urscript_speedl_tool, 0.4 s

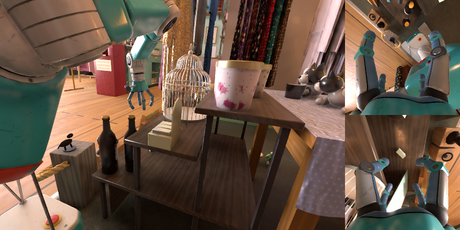R -141 212 754, 11 99 4, -38 1 92, 75, tips 0 -44 123, 44 0 123, 0 44 123, -44 0 123. L -308 -139 598, 0 100 0, 94 1 -34, 126, tips 0 73 123, 73 0 123, 0 -73 123, -73 0 123. Camera 478, 2 32 95, 100 -6 0

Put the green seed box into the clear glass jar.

speedl(in_tool([0.061, 0.075, 0.212, 0.03, -0.15, 0.00]), a=5) # right
rq_move(102) # right
set_thumb([0.000, 0.000, 0.000]) # right
set_index([0.000, 0.000, 0.000]) # right
set_middle([0.000, 0.000, 0.000]) # right
set_ring([0.000, 0.000, 0.000]) # right
speedl(in_tool([0.000, 0.000, 0.000, 0.00, 0.00, 0.00]), a=5) # left
rq_move(0) # left
set_thumb([0.000, 0.000, 0.000]) # left
set_index([0.000, 0.000, 0.000]) # left
set_middle([0.000, 0.000, 0.000]) # left
set_ring([0.000, 0.000, 0.000]) # left
